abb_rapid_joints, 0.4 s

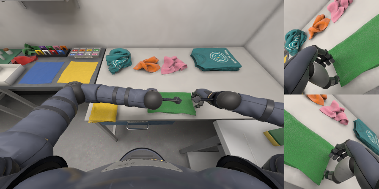R joints 61 81 -89 132 30 -56 72, 423 -308 899, 0 0 -100, 100 -2 0, 37, tips 15 21 124, 21 73 125, 4 73 125, -12 73 122, -28 75 109. L joints 63 11 -91 112 26 -98 94, 426 -62 899, 0 0 -100, -100 5 0, 38, tips 15 -20 125, 21 -73 125, 4 -73 125, -13 -73 122, -28 -75 109. Torso joints 727. Base. Head 0 56. Camera 121 0 1427, 56 0 -83, 0 -100 0
T_ROB_R: MoveAbsJ [60.8,81.2,-89.1,132.0,30.5,-55.7,72.2], vmax, fine, tool0;
T_ROB_R: g_MoveTo 37.2;
T_ROB_R: Set_thumb [14.8,20.6,124.3];
T_ROB_R: Set_index [20.8,72.7,125.3];
T_ROB_R: Set_middle [4.0,72.8,125.3];
T_ROB_R: Set_ring [-12.2,73.4,121.7];
T_ROB_R: Set_little [-27.7,75.4,109.3];
T_ROB_L: MoveAbsJ [63.2,10.9,-91.2,112.5,26.2,-97.8,93.8], vmax, fine, tool0;
T_ROB_L: g_MoveTo 37.7;
T_ROB_L: Set_thumb [14.7,-20.4,124.5];
T_ROB_L: Set_index [21.1,-72.9,125.3];
T_ROB_L: Set_middle [4.2,-73.4,125.4];
T_ROB_L: Set_ring [-12.5,-73.2,121.7];
T_ROB_L: Set_little [-27.6,-75.0,109.5];
Set_torso [727.3];
Set_base [0.0,0.0,0.0];
Set_head [-0.1,55.9];

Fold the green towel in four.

T_ROB_R: MoveAbsJ [63.0,83.1,-87.4,131.1,36.0,-54.5,67.2], vmax, fine, tool0;
T_ROB_R: g_MoveTo 37.5;
T_ROB_R: Set_thumb [14.9,21.0,124.3];
T_ROB_R: Set_index [20.6,72.2,125.2];
T_ROB_R: Set_middle [4.0,72.7,125.2];
T_ROB_R: Set_ring [-12.2,73.5,121.7];
T_ROB_R: Set_little [-27.6,75.1,109.4];
T_ROB_L: MoveAbsJ [65.7,16.2,-93.2,114.8,26.7,-85.9,84.1], vmax, fine, tool0;
T_ROB_L: g_MoveTo 35.8;
T_ROB_L: Set_thumb [14.9,-21.0,124.3];
T_ROB_L: Set_index [21.4,-72.4,125.3];
T_ROB_L: Set_middle [4.3,-72.8,125.4];
T_ROB_L: Set_ring [-12.6,-72.9,121.7];
T_ROB_L: Set_little [-27.5,-74.3,109.4];
